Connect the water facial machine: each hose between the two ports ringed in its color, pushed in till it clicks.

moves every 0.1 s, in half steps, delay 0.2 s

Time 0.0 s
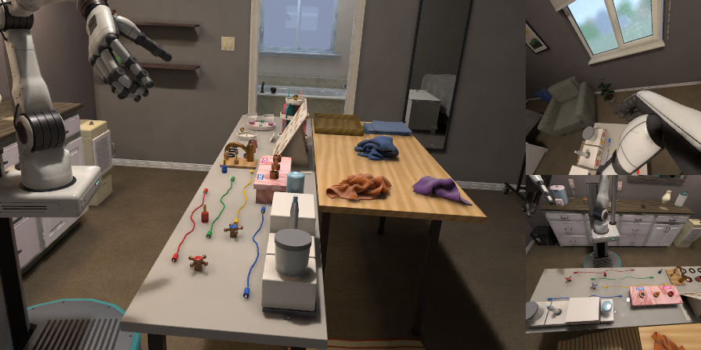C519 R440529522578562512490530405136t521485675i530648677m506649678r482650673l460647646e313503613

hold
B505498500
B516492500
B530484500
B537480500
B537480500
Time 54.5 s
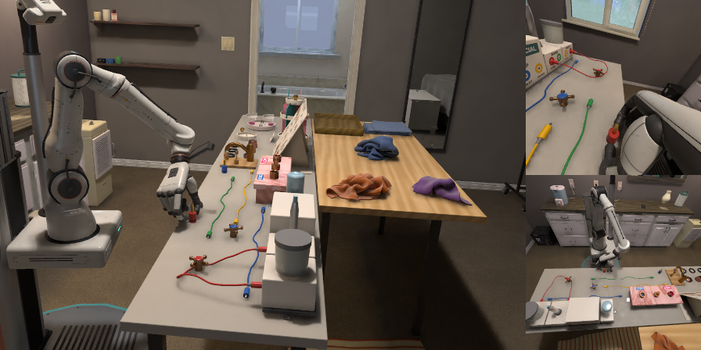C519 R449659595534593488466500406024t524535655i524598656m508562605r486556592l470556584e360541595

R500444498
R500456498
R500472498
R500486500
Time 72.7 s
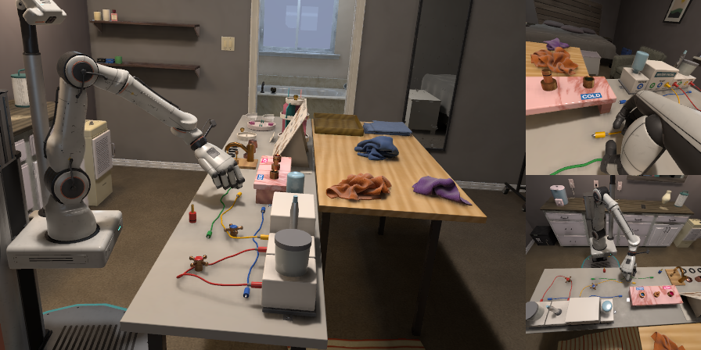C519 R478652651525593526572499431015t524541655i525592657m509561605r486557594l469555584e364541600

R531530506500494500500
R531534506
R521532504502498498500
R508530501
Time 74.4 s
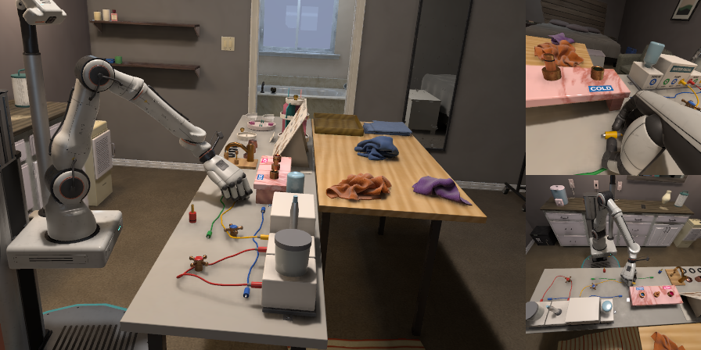C519 R485664653524593527575500434005t525547654i525585656m509561605r486557594l469555584e374545606

Rt500504500i500499500
Rt500502499i500498499
Rt501507496i502492495m500500496r500501496l501501497
Rt502513494i503487493m500499495r500500496l501501496
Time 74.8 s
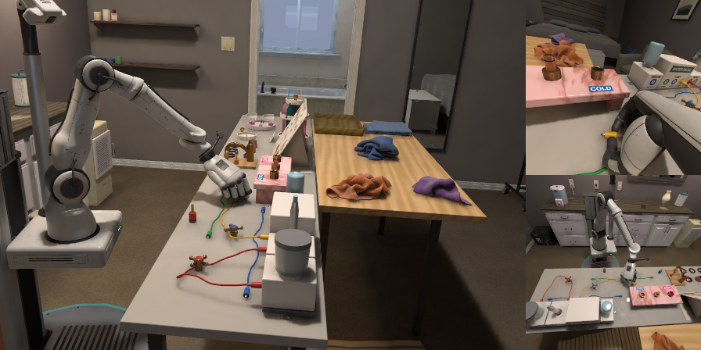C519 R485664653524593527575500434002t525549654i525583656m509561605r486557594l469555584e374545606

R500488498t501512495r500500496
R500468498t500508497i501492497m500500495r500500496l501501496
R500444496t500505498i500496499m500500495r500500496
R497424490r500501496l501501497
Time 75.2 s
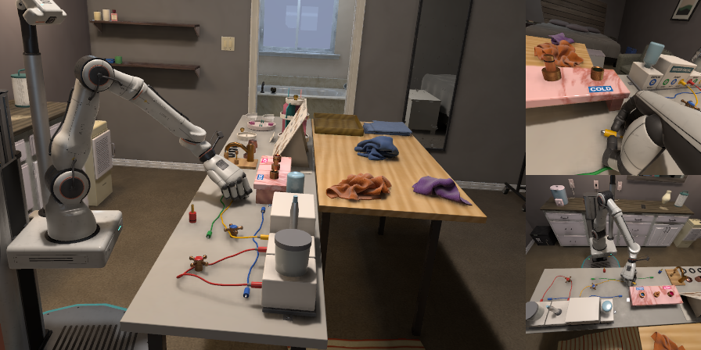C519 R485662653524593527575500434000t525550654i527580655m509561600r486557589l470556580e373544605

R499416472498504500500t500506497i501494498m500500496r500501496l500501497
R500422446498510500500m500500496r500501496l500501497
R499436422498514498500t500508496i501492496m500500496r500501496l500501497
R497446408496516496500t500510496i501491496m500501497r499501497l500501497
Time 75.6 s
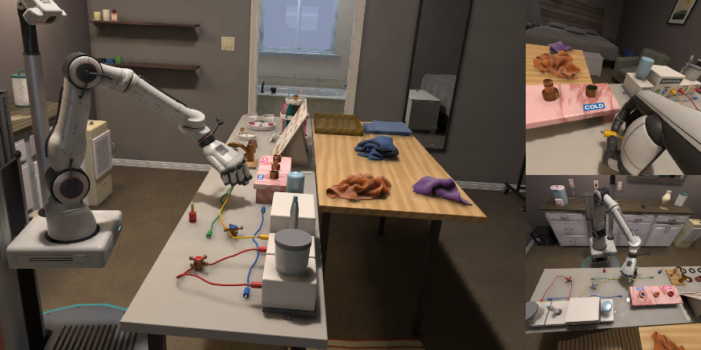C519 R485645647525593525572499431000t525550654i526581656m509561594r486558584l470558576e364541599

R499452403496518496500t501512495i502490495m500502498r499501497
R498454402496520498500t501513494i502489494m500502498r499502498
R498454400494520499500t501514493i502487493m500502498
R498454400494520497500i502487493r500502499
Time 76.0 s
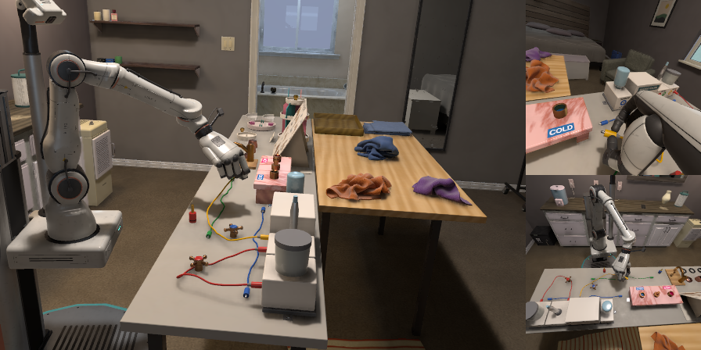C519 R485634627530593520563496423000t525551654i526580656m509563590r486559580l469559573e356540592

R498456400494520497500t502516493i503486493
R498460400494520497500
R500464397494520497500
R500470395494520497500
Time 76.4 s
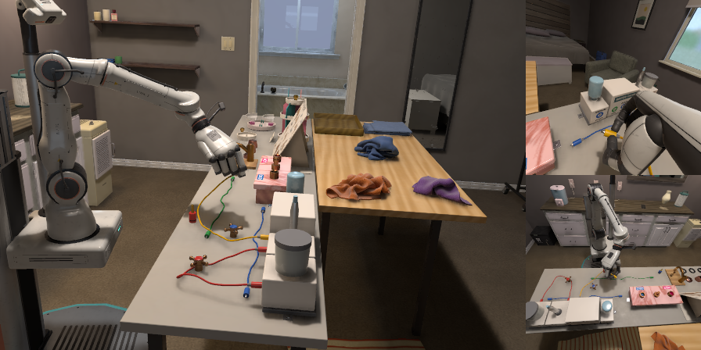C519 R485624602535593512550492414000t526551654i527580656m509564589r486561580l469559573e349540589

R501476393494522499500
R500482395494522499500
R499488391492522497500
R499494393492520497500
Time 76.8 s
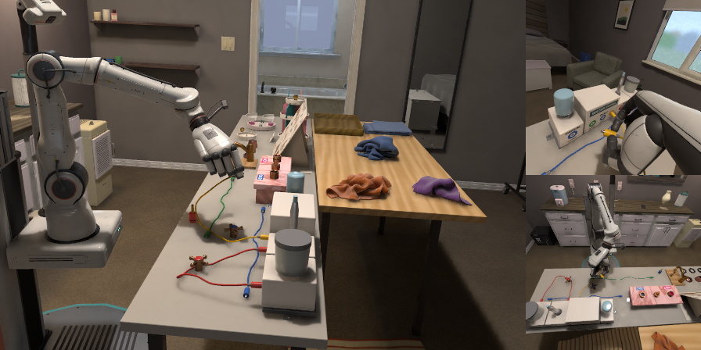C519 R485620582536593505539489408000t526551654i527580656m509564589r486561580l469559573e346540589

R501502391492522497500
R501510391492522499500
R501516393494522499500
R502522395494522497500
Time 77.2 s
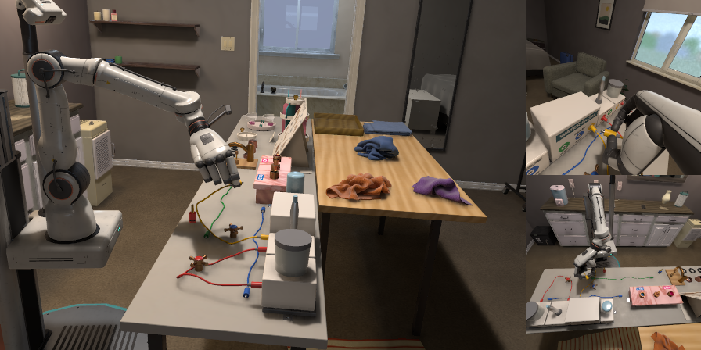C519 R485620558537593495525485404000t526551654i527580656m509564589r486561580l469559573e349540590

R500528397492522497500
R500534395492520499500
R500536395492520499500
R502536397492520499500
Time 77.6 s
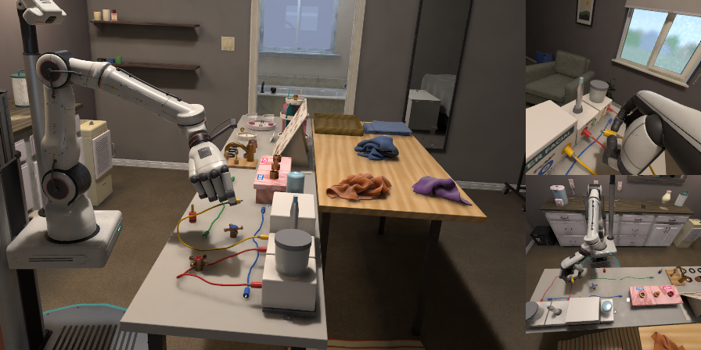C519 R485625536537592486510482402000t526551654i527580656m509564589r486561580l469559573e357540589

R502536399492522499500
R500538399492522499500
R503542407492518499500
R508552418494516499500
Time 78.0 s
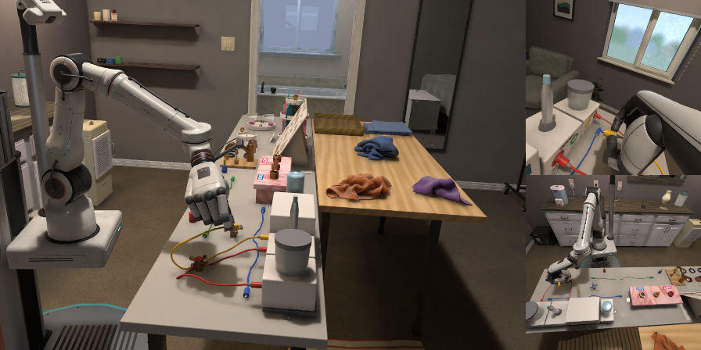C519 R486634511534591476494477403000t526551654i527580656m509564589r486561580l469559573e369542585

R515560440494512499500
R520566467496508498500
R521562489
R518552498
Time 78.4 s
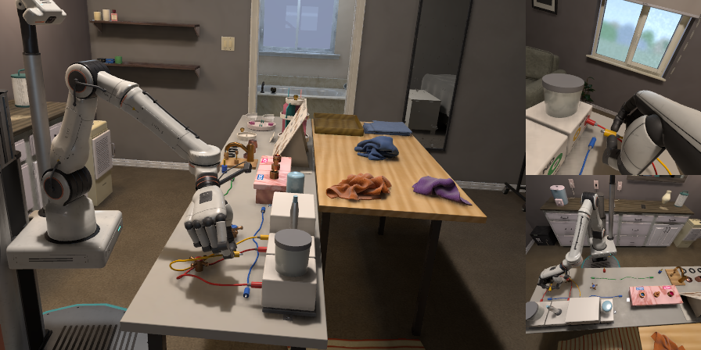C519 R488645500532591472487475404000t526551654i527580656m509564589r486561580l469559573e382546579

R512532501
Rt501514492i501487494
Rt500510495i500492497m500500499r500501499l500501499
Rt500507496i500494498
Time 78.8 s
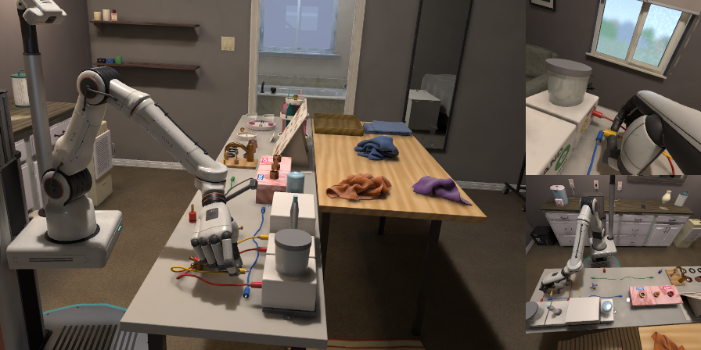C519 R491653499532590471487474404000t526551654i526580656m509564589r486561580l469559573e388549577

hold
hold
Rm500500501
hold
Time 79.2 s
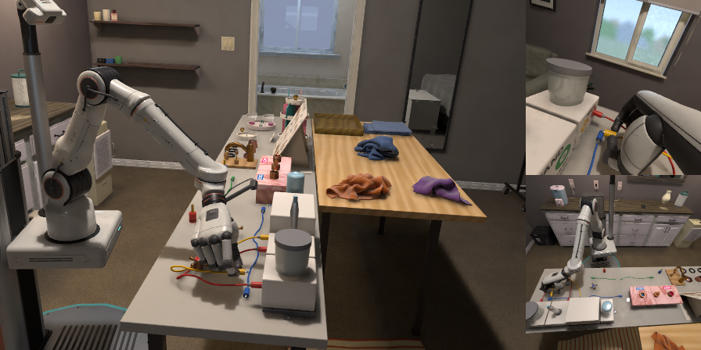C519 R491653499532590471487474404000t526551654i526581657m509564588r486561579l468560572e388549577

hold
R508498503500504498500
R519498504500508496500
R531500504500512496500
R534500502500514498500t500509496i501492496
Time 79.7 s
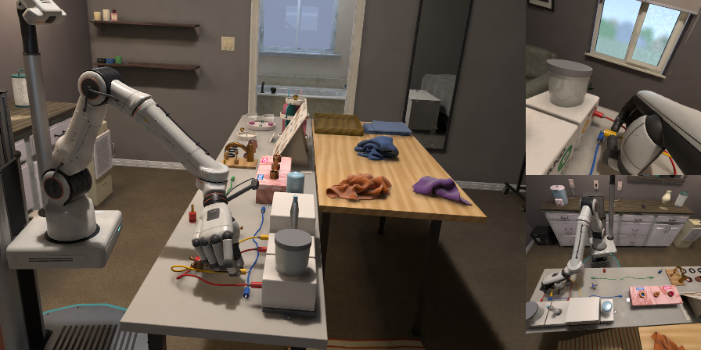C519 R493653500533590470484475405000t526551654i526581657m509564589r486561579l468560572e390550577

R530498502498508498500t501510495i502490495
R522498499t501512494i502488494
R514498498t501514493i503487493
R508496499t500510496i502491496m500500499
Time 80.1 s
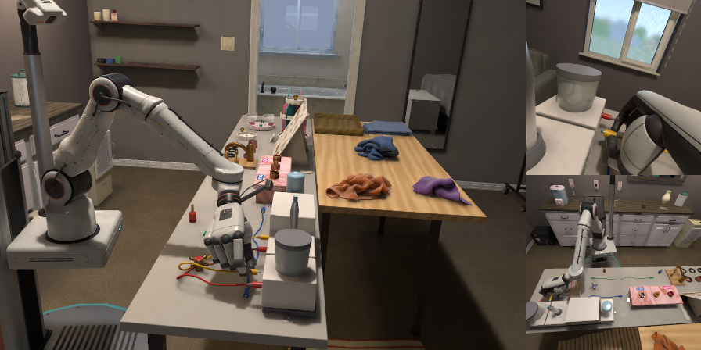C519 R500653500532589468477474406000t526551654i526580657m509564589r486561579l468560572e397554577

R502498500t500507497i501494497
R502498498
R502500498
R502500498m500500501
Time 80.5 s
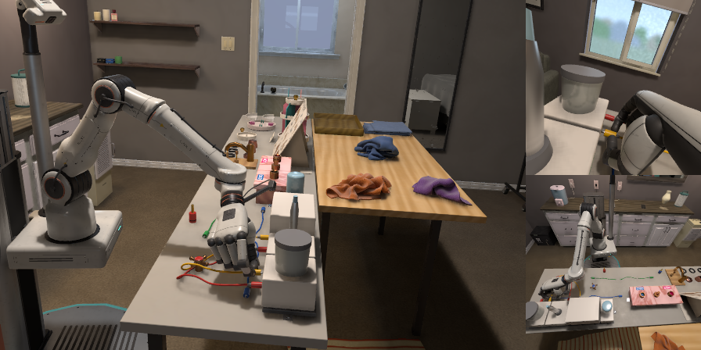C519 R501653499532589468477474406000t525551654i526581657m509564588r486561579l468560572e398554577

R504498500500502500500t501509496i502491496
R506496501500504498500t501510495i502490495
Rt501512494i502488494
Rt502513493i502487493
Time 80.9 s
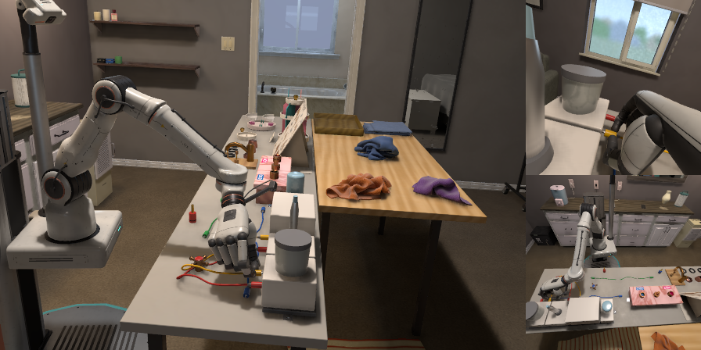C519 R502653499532589467475474407000t525551654i526581657m509564589r486561579l468560572e398555576

Rt502515492i503485492
Rt503516492
hold
R506496501
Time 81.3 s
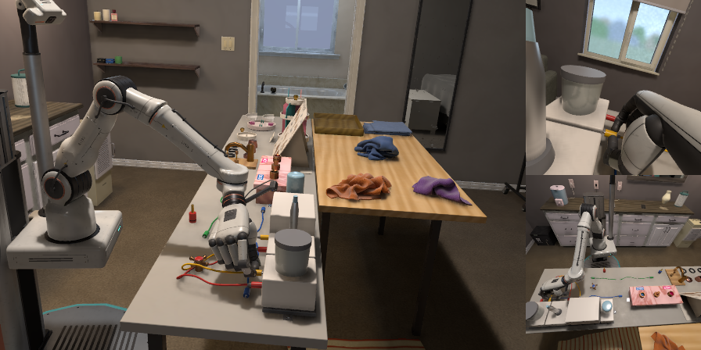C519 R502653499532589467475474407000t524551654i526580656m509564589r486561579l468560572e399555576

R510496501500502500500
R510496501
R512496501500502500500
R514496500
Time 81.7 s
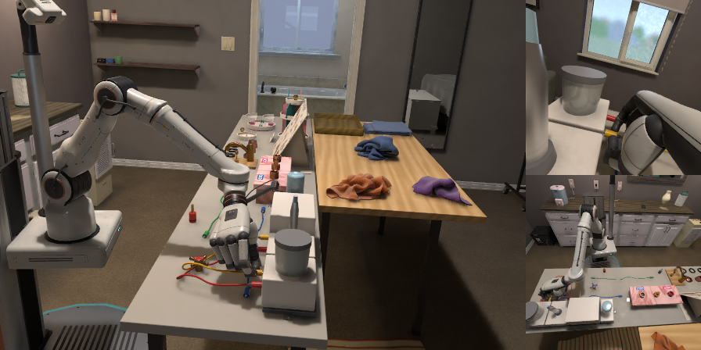C519 R503653499532589467474474407000t524552654i526580656m509564589r486561579l468560572e399556576

R516496500500502500500
R516496500
R512496501500502498500
R512496503
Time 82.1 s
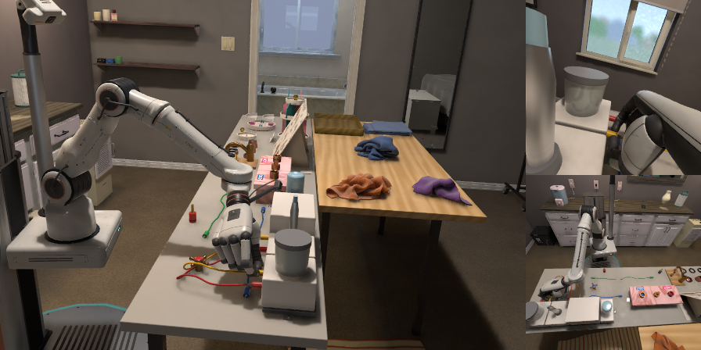C519 R504653499531589466473475407000t522552654i526580656m509564589r486561579l468560572e401557576

hold
hold
R506498501
R500498500
R496500500
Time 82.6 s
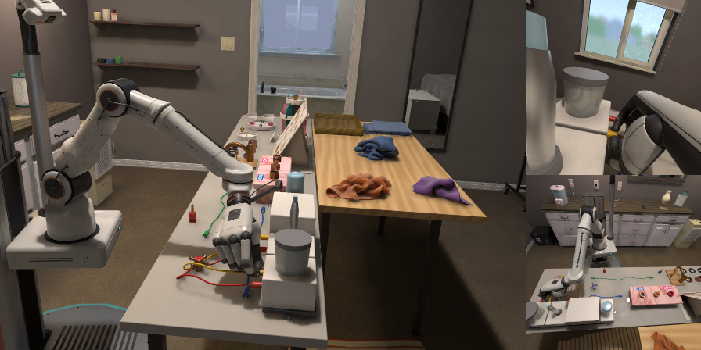C519 R504653499532589466472475407000t522552654i526580656m509564589r486561579l468560572e401557576

R494500501
hold
hold
hold
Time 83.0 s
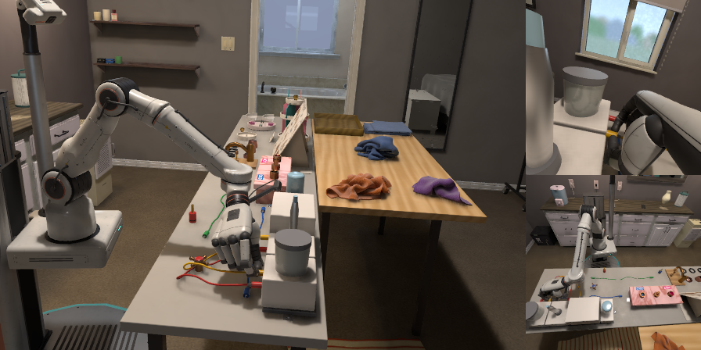C519 R504653499532588466473475407000t524551654i526580656m509564589r486561579l468560572e400556576

hold
R496498500
R494498501
hold
hold
R498498500
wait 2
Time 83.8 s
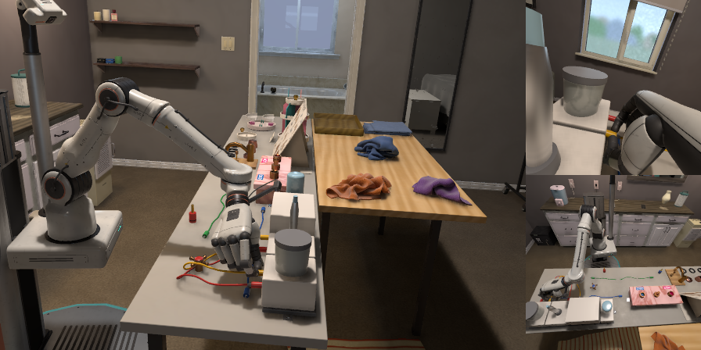C519 R504653499532589466473474407000t524551654i526580656m509564589r486561579l468560572e400556576

Rt504516491
R498498500
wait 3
Rt504515492i502487494
R498498500500500500500t502508496i501494497
Rt500499500i500499500
Ri500501500
Rt500498500i500502500
Rt500498500i500502500
Rt500497500i499503500
Rt500493500i499508500m500498507r500499502l500499502
Rt500495500i499509500m500497510r500497509l501497507
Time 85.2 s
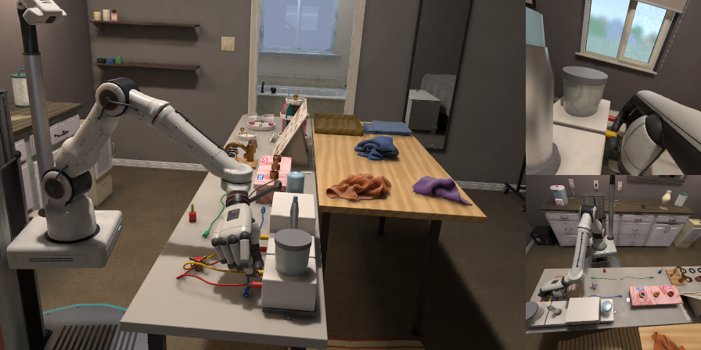C519 R504653499532589466473475407005t524547654i525584656m509564589r486561579l468560572e400556576

Rt500497500i499505500m500499512r500498507l501496509
Ri500501500m499500509r500497510l501498505
Rm499501506r500498507l501498504
Rr500498505l501499504
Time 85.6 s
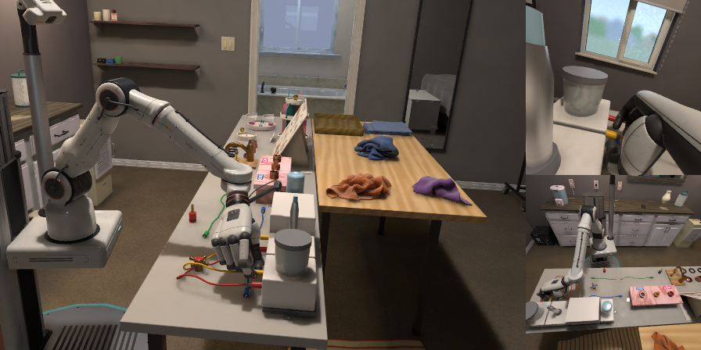C519 R504653499532589466473474407011t524543654i525590656m509562602r486559587l469556580e400556576

Rm500500502r500500503
hold
Rl500500502
hold
R488490503
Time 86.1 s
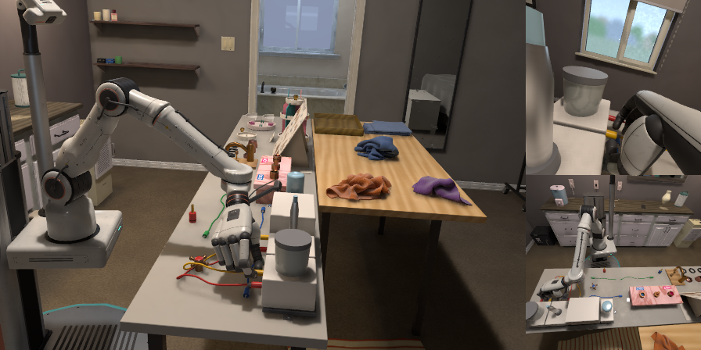C519 R504653499532589466473474407011t524543654i525590656m509561605r486557593l470555584e400556576

R475478509
R463466527502502500500
R455460548504502500500t500499500i499501500
R458466567506502499500t500493500i499506500
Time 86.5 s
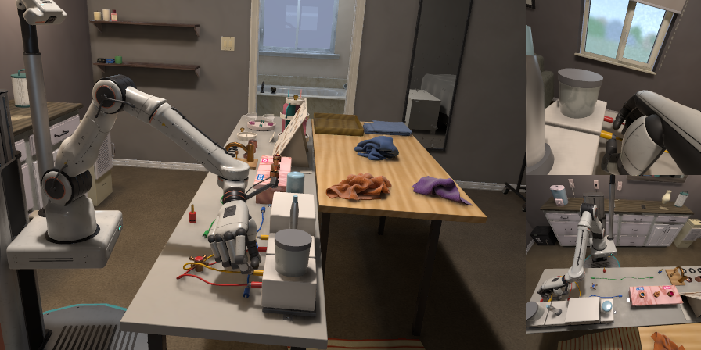C519 R499649502532589467472475407011t524543654i525590656m509561605r486557594l469555585e395553578

R462476587508504499500t500491501i499508500
R469488596510504501500
R472490600512504501500t500497500
R472492600512506501500
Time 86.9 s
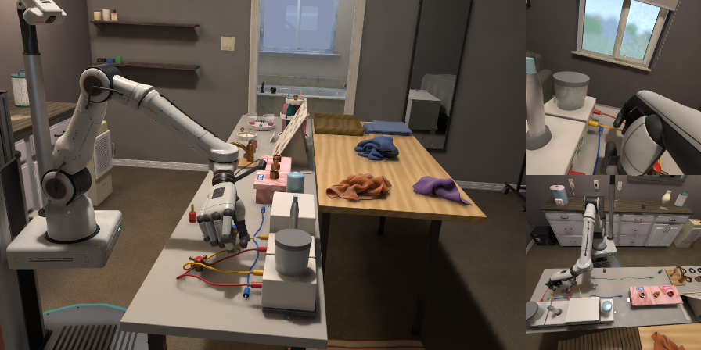C519 R491643522532590471469481407023t524535655i524598657m509562605r486557594l469555585e385547585

R471494598512506501500
R471500598512504501500
R470504600514504500500
R470506600514504498500
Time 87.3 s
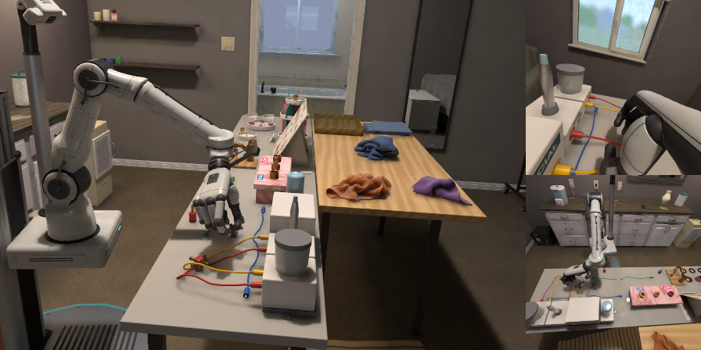C519 R485643541532591475466487407024t524535654i524598657m509562605r486557594l469555585e379544590

R470510600512504499500
R471512596512502501500
R474512590512502501500
R478510573510502501500
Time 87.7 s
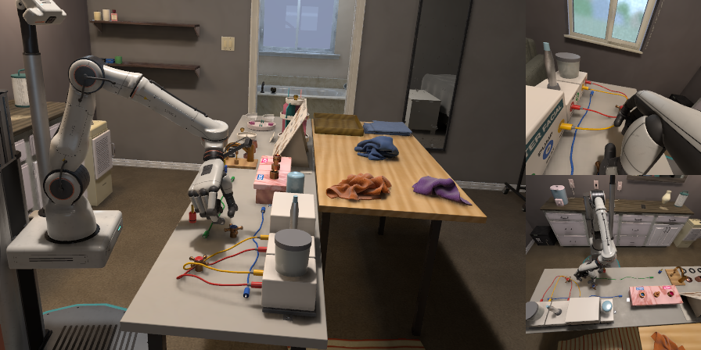C519 R479645563533592481463495407024t524535654i524598657m509562605r486557594l469555585e374543593

R484508552508502501500
R490504531
R495500511504500500500
hold
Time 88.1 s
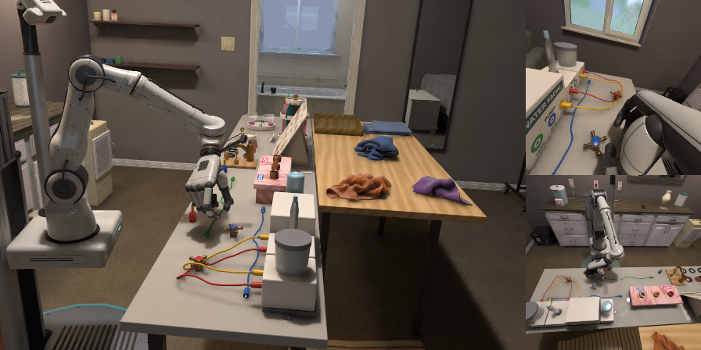C519 R476646575533593485461499408024t524535654i524598657m509562605r486557594l469555585e373543595

R500500498
hold
hold
hold
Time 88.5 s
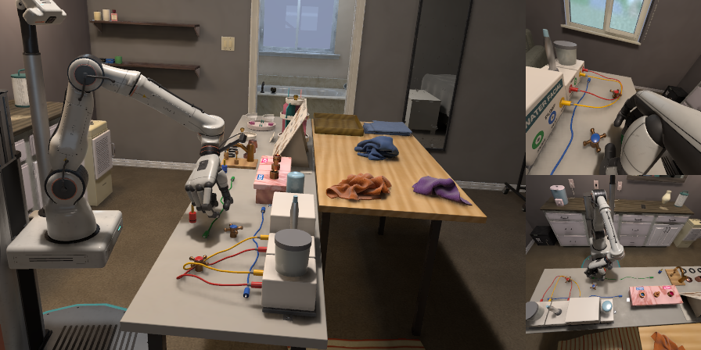C519 R476646575533593486461500408024t524535654i524598657m509562605r486557594l469555585e372543595

R502500500
hold
hold
hold
R511504493
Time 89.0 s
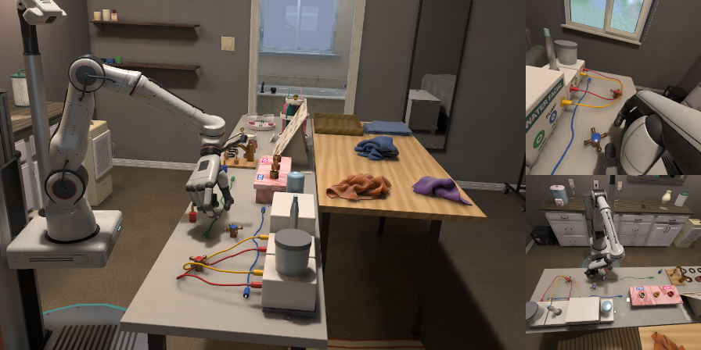C519 R476647576533593486461500408024t524535654i524598657m509562605r486557594l469555585e373543595

R525512487
R534520484
R536526482
R527528487
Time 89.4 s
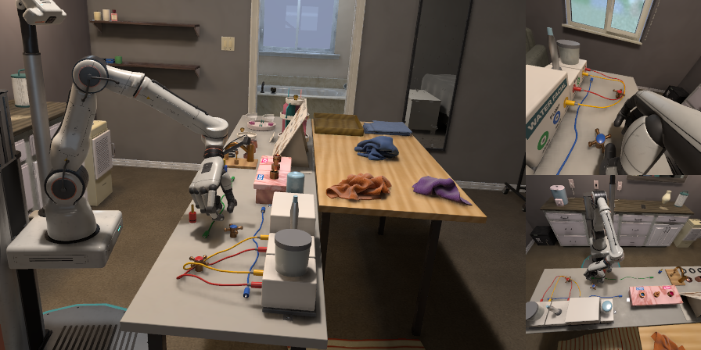C519 R482650573533593486461500408024t524535654i524598657m509562605r486557594l469555585e378544596

R509528495
R500526498
R498526498
R498524500
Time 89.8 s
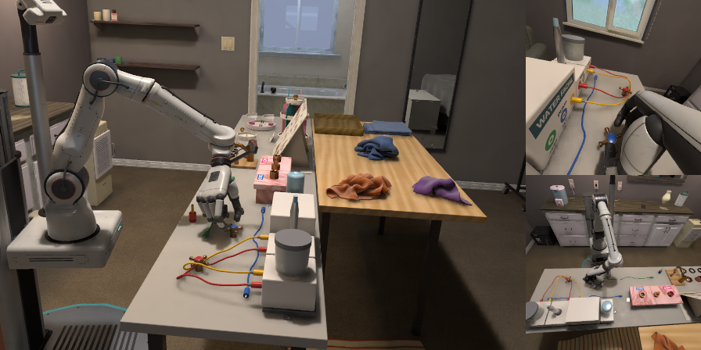C519 R484656572533593486461500408024t524535654i524598657m509562605r486557594l469555585e383546596

R498520500
R498512500
hold
hold
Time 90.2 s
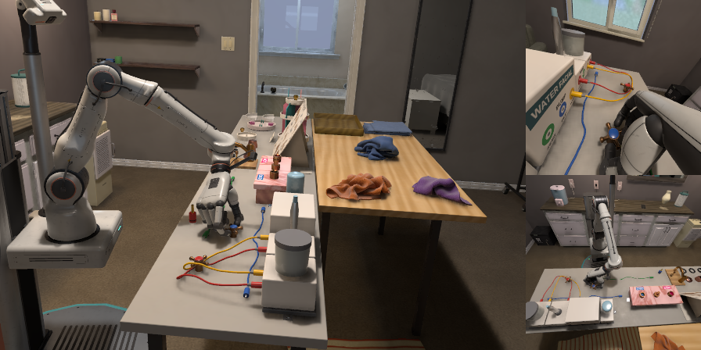C519 R484660572533593486461500408024t524535654i524598657m509562605r486557594l469555585e386547597

hold
Rt500508500i500495500
hold
Rt500506500i500495500
Ri501495500
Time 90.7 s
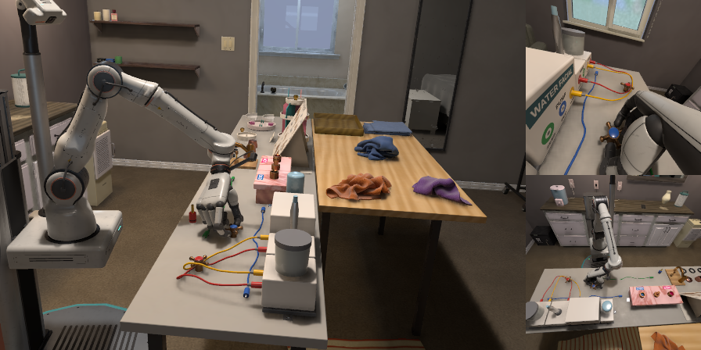C519 R484660572533593486461500408016t524540655i524595657m509562605r486557594l469555585e385547597

Ri501495500
Ri501495500
Rt500502500i500495500
Rt500503500i500495500
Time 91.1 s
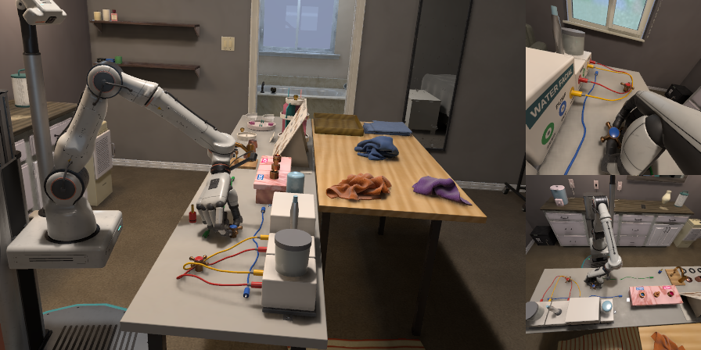C519 R484660572533593486461500408012t524542655i525590657m509561605r486557594l469555585e385547597

Rt501504500i500498500
Rt501502499i501497498l501501499
Rt501505497i501494496m500500496r500500496l501501496
Rt501507496i502491495
